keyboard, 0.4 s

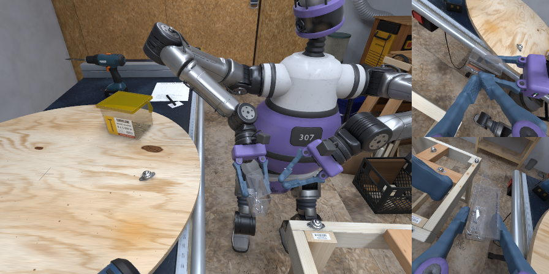R 125 455 424, 10 57 -81, -99 0 -12, 38. L 192 412 415, -78 62 -10, -52 -55 65, 0. Camera 557, 0 56 83, 100 1 0

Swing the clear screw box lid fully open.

R> x9 L> a1
